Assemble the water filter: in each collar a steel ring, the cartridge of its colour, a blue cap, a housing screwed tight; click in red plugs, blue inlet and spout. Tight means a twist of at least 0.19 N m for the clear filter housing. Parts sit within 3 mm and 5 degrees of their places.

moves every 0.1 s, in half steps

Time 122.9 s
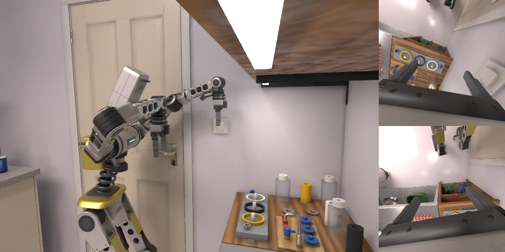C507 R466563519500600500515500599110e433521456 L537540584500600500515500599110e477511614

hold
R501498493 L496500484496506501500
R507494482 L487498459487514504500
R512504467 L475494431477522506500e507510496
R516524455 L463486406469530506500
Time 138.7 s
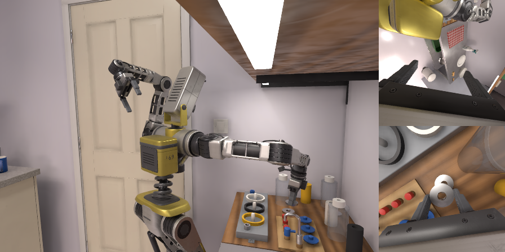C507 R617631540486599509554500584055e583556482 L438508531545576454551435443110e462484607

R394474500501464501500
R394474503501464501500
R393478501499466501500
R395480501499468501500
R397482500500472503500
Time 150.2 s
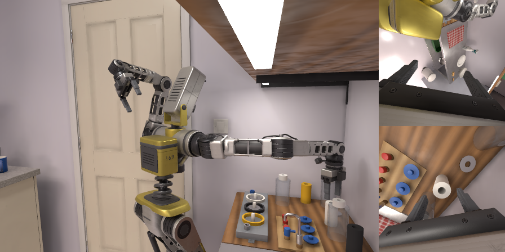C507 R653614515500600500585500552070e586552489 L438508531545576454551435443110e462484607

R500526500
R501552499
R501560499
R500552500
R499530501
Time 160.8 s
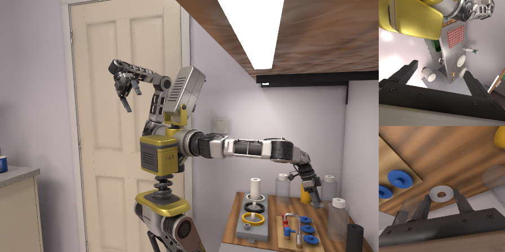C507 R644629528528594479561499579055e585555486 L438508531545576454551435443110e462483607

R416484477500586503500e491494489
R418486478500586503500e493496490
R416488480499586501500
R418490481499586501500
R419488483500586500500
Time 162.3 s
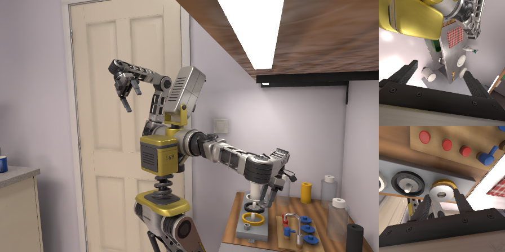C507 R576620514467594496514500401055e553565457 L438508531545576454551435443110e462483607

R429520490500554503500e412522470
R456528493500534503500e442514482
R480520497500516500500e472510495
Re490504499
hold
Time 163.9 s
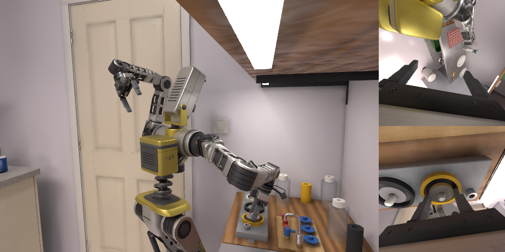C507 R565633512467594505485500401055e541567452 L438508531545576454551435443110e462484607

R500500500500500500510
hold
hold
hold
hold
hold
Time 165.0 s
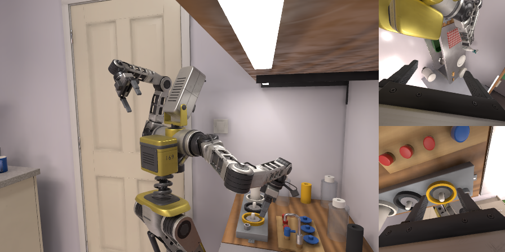C507 R577625505469594514459500409071e538569452 L438508531545576454551435443110e462484607

R587472451501570501500e503508503
R588476449500576500500e506506503
R587478451499580499500e509502503
R586478452499580499500e509504503
R583480452500580500500e513504504
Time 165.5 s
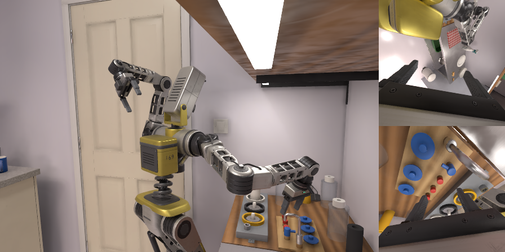C507 R600618493486594531409500459071e539570452 L438508531545576454551435443110e462484607

R583482452500580500500e516500504
R584482451500580500500e518496504
R587480448499580499500e523494505
R587480445497580500500e531492508
R591482444500578500500
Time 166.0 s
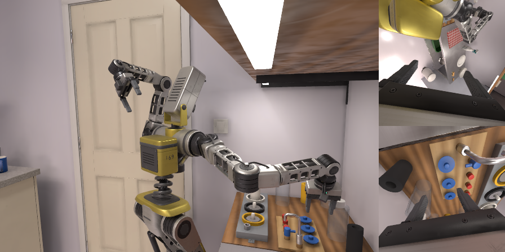C507 R624613479510594533405499531071e545569454 L438508531545576454551435443110e462484607

R591484441500574500500
R588488441499566499500
R583492447499554499500
R563504458499538499500e544486521
R542514471497524500500e533496518
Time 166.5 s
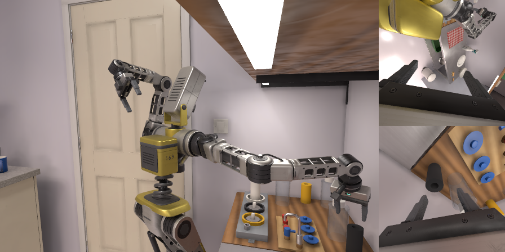C507 R644612466525594524432500573071e558564459 L438508531545576454551435443110e462484607

R521514484497512500500
hold
hold
hold
R501526496
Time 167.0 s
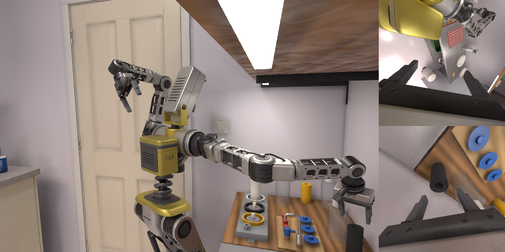C507 R646614465526594522434500575071e560563461 L438508531545576454551435443110e462483607

R504552493
R503560494
R500552497
R499530499
R500510500
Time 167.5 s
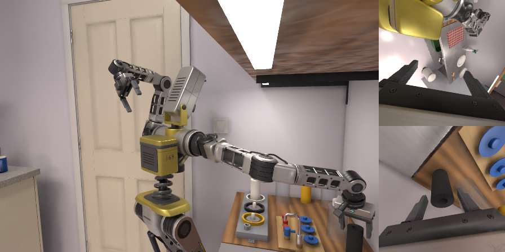C507 R647626464526594522434500575071e562564461 L438508531545576454551435443110e462483607

hold
hold
R500500500500500500473
hold
hold
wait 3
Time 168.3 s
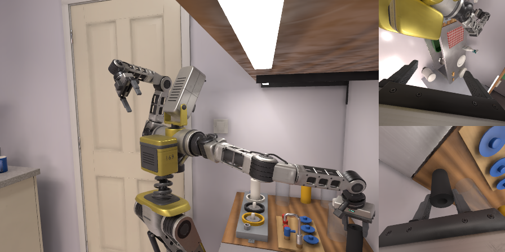C507 R647626464526594522434501575049e562564461 L438508531545576454551435443110e462483607

R493480504501496501500
R482460510501490501500
R458450520501480499500
R433454532501470499500e439522471
R416460544500460500500e432524473
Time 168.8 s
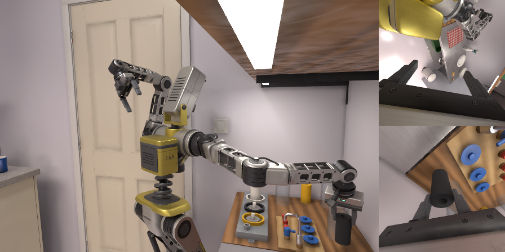C507 R636616469522594527422500563049e553566457 L438508531545576454551435443110e462483607

R410466555500452500500e436516477
R406472562500446500500e445514482
R408474566501440501500e453512488
R409478570501436501500e462504491
R412480573501434501500e470504493
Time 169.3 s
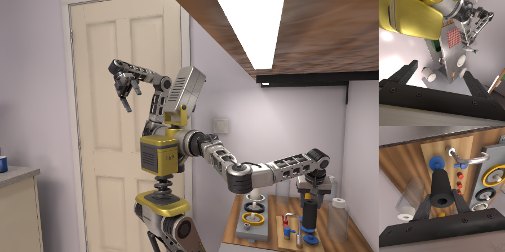C507 R611609485505594533401500515049e539569452 L438508531545576454551435443110e462484607

R415480579501432501500e483506497
R419480583501432501500e493502499
R426482587501432501500e506496500
R430482589501432501500e521494504
R436482591501434501500e535492507
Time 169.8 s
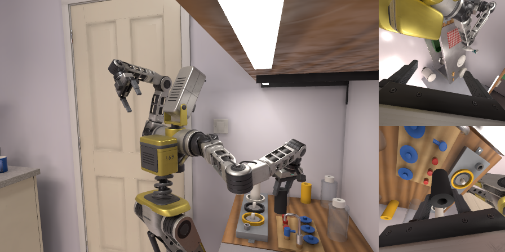C507 R590604506485594530411500455049e539569452 L438508531545576454551435443110e462483607

R439484594501438501500e550488512
R445486597501442501500e561486518
R452490598501446501500e572478523
R459498597501452501500e580472530
R464506591501460501500e578472534
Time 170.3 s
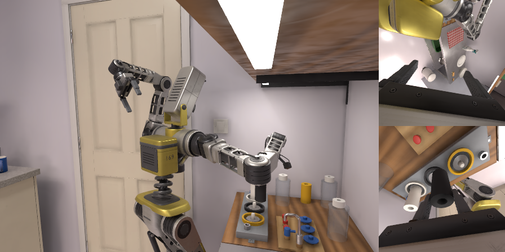C507 R577602531472594519442499418049e555564458 L438508531545576454551435443110e462483607

R474518570503472500500
R485528544501482499500
R493520521500492500500
R499506507
hold
hold
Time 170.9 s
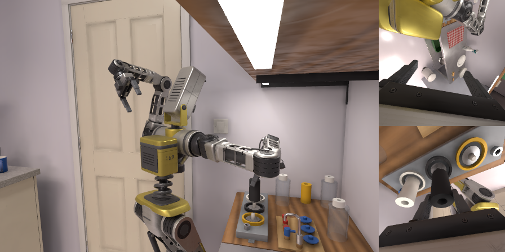C507 R574606539470594516452500412049e564560463 L438508531545576454551435443110e462484607

R501512501
R501526501
R501532501
R500530500
R500528500
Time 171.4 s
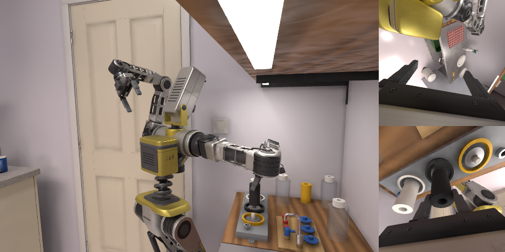C507 R574612540470594516452500412049e565560463 L438508531545576454551435443110e462484607

R500522500
R500514500
hold
hold
hold
R500498500500500500513
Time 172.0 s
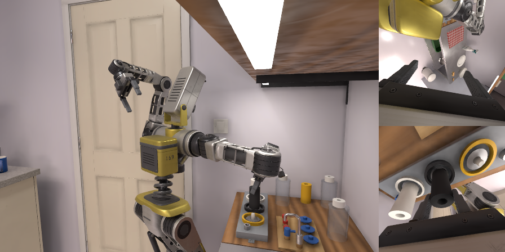C507 R574616540470594516452500412049e565560463 L438508531545576454551435443110e462484607

hold
R500500500
hold
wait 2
R501476501500502500500
R506454503500504500500
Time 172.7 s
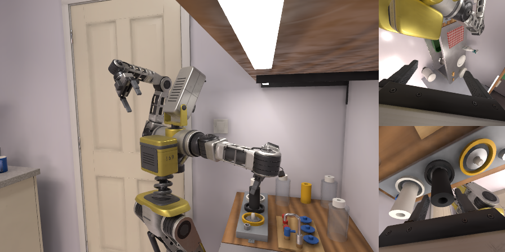C507 R574614540470594516451500413062e565560463 L438508531545576454551435443110e462484607

R524444510500512500500
R546444519500522500508
R571452530500532500500
R588462538500538500500
R598474543500544500500
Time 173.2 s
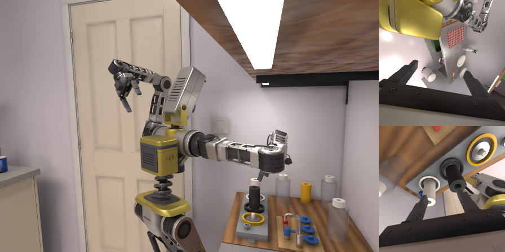C507 R588601546475594523433500426070e571557469 L438508531545576454551435443110e462484607

R602482544500550500500
R602486544500554500500
R604490543501554499500e536476543 Le500498500
R605494544501556499500
R607496542501556499500
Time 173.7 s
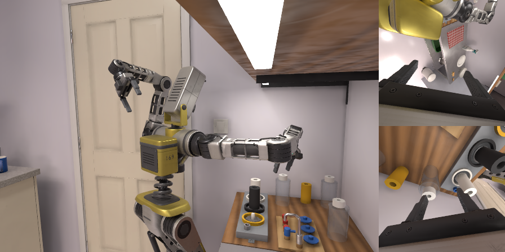C507 R615597559488594532406500465070e582551481 L438508531545576454551435443110e462484607

R605504541500556500500
R605508541499554499500
R604516540499550499500
R599526538500546497500
R585544533501540499500
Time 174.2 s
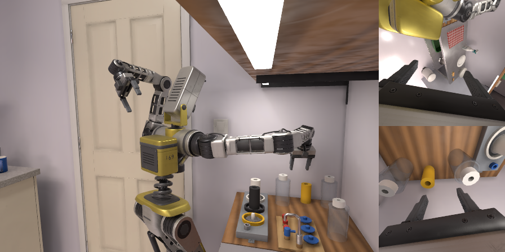C507 R642600570503594534401499512070e591549499 L438508531545576454551435443110e462484607

R568556525501534499500
R544560515499524499500
R524556507499516499500
R510538501
hold
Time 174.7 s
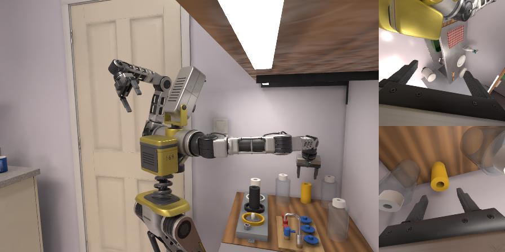C507 R653613574510594532405499531070e593553509 L438508531545576454551435443110e462484607

hold
hold
R500526497
R499552496500502500500
R499562496
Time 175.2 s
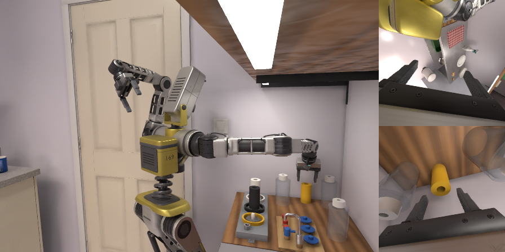C507 R653618574511594532405500532070e594555509 L438508531545576454551435443110e462484607

R499552499
R500530500
R500510500
hold
R500500500500500500474
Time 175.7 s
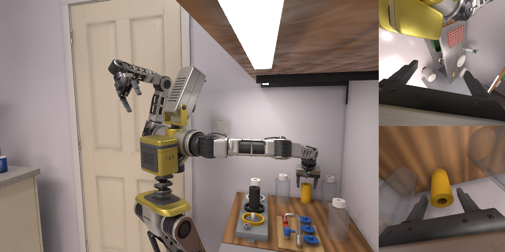C507 R652626574511594533405500532070e594558509 L438508531545576454551435443110e462484607

hold
hold
hold
hold
hold
R494482492500496500500
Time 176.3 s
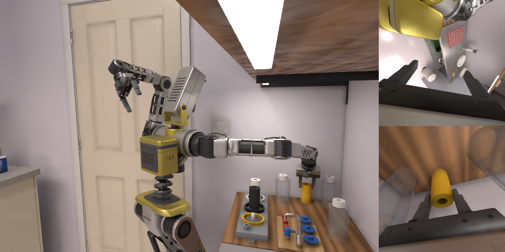C507 R652625574511594532405500532050e594558510 L438508531545576454551435443110e462484607

R486466478500494500500e493478468 Le501500499
R470460454501488499500
R452464431500480500500
R440470419500472500500
R432474417500468500500
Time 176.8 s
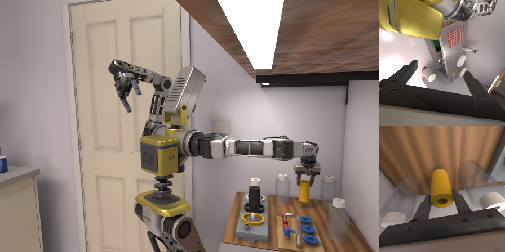C507 R642616558506594534401501515050e588554492 L438508531545576454551435443110e462484606

R427476418500464500500
R424478420500462500500
R421480426500460500500
R419482432499460501500
R419482437499460501500
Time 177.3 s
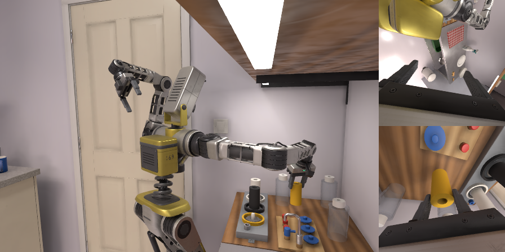C507 R621611537494594534402501480050e574557471 L438508531545576454551435443110e462484606

R417484442499460501500
R416484446500460500500e439522457
R410482449501460501500
R406482453500460503500
R400484453499460501500
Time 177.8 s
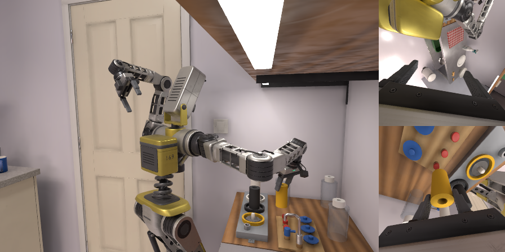C507 R598607523482594529415500447050e557561459 L438508531545576454551435443110e462483606

R396484457500462500500
R393486460500464500500e425520474
R393490466499466501500e420522476
R396496472499472501500e419500480
R415504481500480503500e429488484
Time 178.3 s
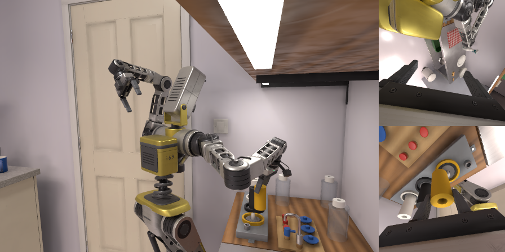C507 R571605513475594523434501425050e536565451 L438508531545576454551435443110e462483606

R442512488500486503500e450492491
R472510495e473504496
Re494502500
hold
R500500500
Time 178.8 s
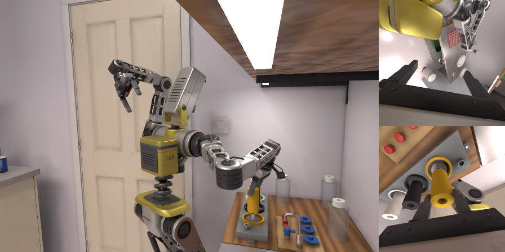C507 R565606512473594522437500422050e530565450 L438508531545576454551435443110e462484606

R500500500
R500514500
R500526500
R499530499
R500528500
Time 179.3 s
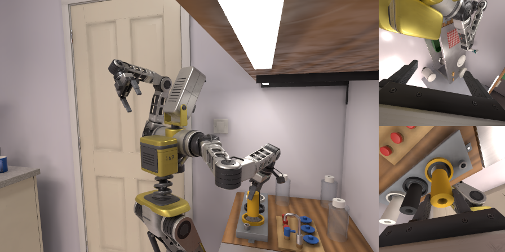C507 R565612512473594522437500422050e529564449 L438508531545576454551435443110e462484606

R500528500499500499500
R500524500
R500514500
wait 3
R500500500
hold
hold
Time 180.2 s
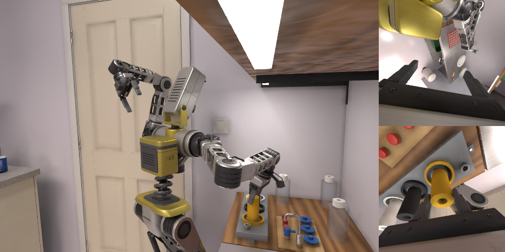C507 R565616512473594521438500422050e529564449 L438508531545576454551435443110e462484606

hold
R500500500500500500513
hold
hold
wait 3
R500478500500502500500
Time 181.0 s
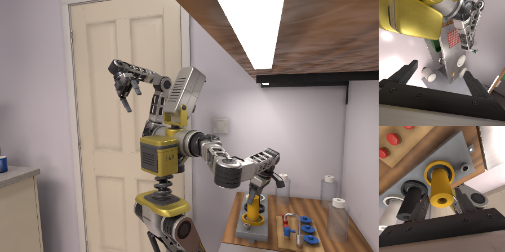C507 R565616512473594521437500422063e529564449 L438508531545576454551435443110e462484606

R503456500500504500500
R513444496500512500500
R527446493500520500476e510502501
R548464485500526500500e516506501
R568486482501532501500
